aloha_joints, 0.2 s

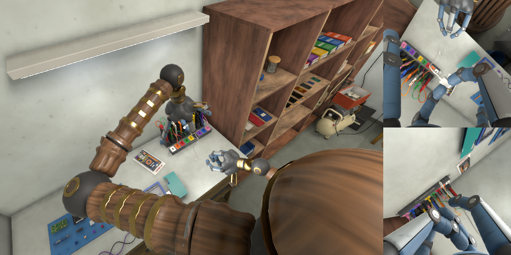R joints 5 -30 -20 118 9 -29 -21, 529 -18 158, 82 34 -47, 43 18 88, 0, tips 0 33 117, 17 0 179, 0 -8 151, -18 0 179. L joints 39 70 -81 113 78 -98 67, 608 73 412, -1 -14 -99, -100 7 0, 10, tips 0 15 161, 129 0 171, 0 -15 161, -128 0 172. Torso joints 642. Base. Camera 138 368 1020, 55 -38 -74, -59 -81 -3
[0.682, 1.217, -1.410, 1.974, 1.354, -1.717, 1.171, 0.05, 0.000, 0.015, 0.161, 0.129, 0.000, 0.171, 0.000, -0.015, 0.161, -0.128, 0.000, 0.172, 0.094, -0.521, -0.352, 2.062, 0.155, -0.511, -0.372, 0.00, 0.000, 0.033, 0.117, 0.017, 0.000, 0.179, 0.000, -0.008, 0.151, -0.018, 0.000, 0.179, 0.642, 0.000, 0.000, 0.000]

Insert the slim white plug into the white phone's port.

[0.682, 1.217, -1.409, 1.974, 1.354, -1.717, 1.171, 0.00, 0.000, 0.002, 0.151, 0.129, 0.000, 0.171, 0.000, 0.005, 0.145, -0.128, 0.000, 0.172, 0.092, -0.517, -0.350, 2.056, 0.159, -0.505, -0.372, 0.00, 0.000, 0.035, 0.122, 0.017, 0.000, 0.179, 0.000, -0.021, 0.139, -0.018, 0.001, 0.179, 0.642, 0.000, 0.000, 0.000]
